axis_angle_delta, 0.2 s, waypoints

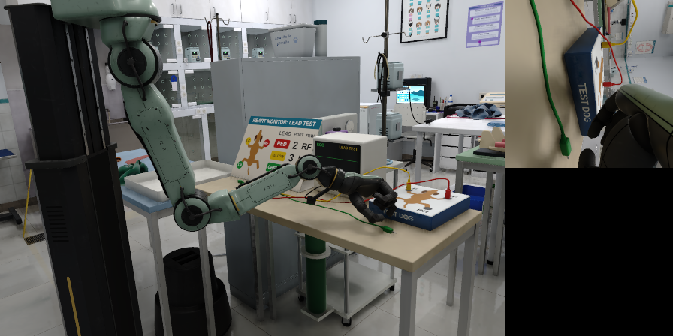R 716 57 41, 56 -53 -64, 76 64 14, 9, tips 22 37 129, 24 76 131, 8 52 89, -13 49 80. Base. Camera 447 -919 436, -10 97 -24, 99 9 -6

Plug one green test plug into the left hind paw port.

position: 0.0 -0.1 -2.8; rotation: 0.00 0.00 -1.00 4.5; gripper: 0.9; thumb: 0.0 0.0 0.0; index: 0.0 0.0 0.0; middle: 0.0 0.0 0.0; ring: 0.0 -0.1 0.0
base: 0.0 0.0 -0.1
